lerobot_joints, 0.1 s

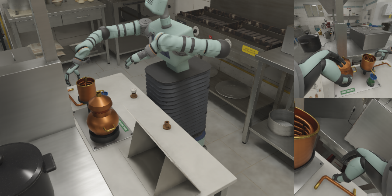R joints 96 39 -73 67 -132 65 -140, 716 -61 165, 1 20 -98, 100 3 1, 44, tips 13 11 105, 17 67 105, 3 67 105. L joints 131 115 -99 115 -78 56 -147, 501 318 381, 11 -66 -75, -99 -17 0, 35, tips 12 -16 104, 18 -63 105, 3 -63 105. Torso joints 155. Base. Camera 998 1372 927, -40 -74 -54, -87 50 -3
{"right_j1.pos": 96.4, "right_j2.pos": 39.0, "right_j3.pos": -73.0, "right_j4.pos": 66.6, "right_j5.pos": -131.8, "right_j6.pos": 65.0, "right_j7.pos": -140.4, "right_grip.pos": 54, "right_thumb_x.pos": 12.8, "right_thumb_y.pos": 11.1, "right_thumb_z.pos": 104.7, "right_index_x.pos": 17.4, "right_index_y.pos": 67.0, "right_index_z.pos": 105.3, "right_middle_x.pos": 3.5, "right_middle_y.pos": 67.5, "right_middle_z.pos": 105.1, "left_j1.pos": 130.7, "left_j2.pos": 115.0, "left_j3.pos": -99.1, "left_j4.pos": 114.8, "left_j5.pos": -78.4, "left_j6.pos": 55.5, "left_j7.pos": -146.6, "left_grip.pos": 43, "left_thumb_x.pos": 12.2, "left_thumb_y.pos": -15.6, "left_thumb_z.pos": 104.0, "left_index_x.pos": 17.8, "left_index_y.pos": -62.7, "left_index_z.pos": 105.3, "left_middle_x.pos": 3.3, "left_middle_y.pos": -63.2, "left_middle_z.pos": 104.9, "t1.pos": 154.6, "forward.pos": 0.0, "left.pos": 0.0, "turn_left.pos": 0.0}

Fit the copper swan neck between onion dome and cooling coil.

{"right_j1.pos": 94.5, "right_j2.pos": 38.0, "right_j3.pos": -76.2, "right_j4.pos": 62.2, "right_j5.pos": -133.1, "right_j6.pos": 63.1, "right_j7.pos": -145.0, "right_grip.pos": 54, "right_thumb_x.pos": 12.6, "right_thumb_y.pos": 10.4, "right_thumb_z.pos": 104.6, "right_index_x.pos": 17.4, "right_index_y.pos": 67.2, "right_index_z.pos": 105.3, "right_middle_x.pos": 3.5, "right_middle_y.pos": 68.1, "right_middle_z.pos": 105.0, "left_j1.pos": 130.7, "left_j2.pos": 115.0, "left_j3.pos": -99.1, "left_j4.pos": 114.8, "left_j5.pos": -78.3, "left_j6.pos": 55.5, "left_j7.pos": -146.7, "left_grip.pos": 43, "left_thumb_x.pos": 12.2, "left_thumb_y.pos": -15.5, "left_thumb_z.pos": 104.0, "left_index_x.pos": 17.7, "left_index_y.pos": -62.7, "left_index_z.pos": 105.2, "left_middle_x.pos": 3.3, "left_middle_y.pos": -63.4, "left_middle_z.pos": 104.9, "t1.pos": 154.9, "forward.pos": 0.0, "left.pos": 0.0, "turn_left.pos": 0.0}
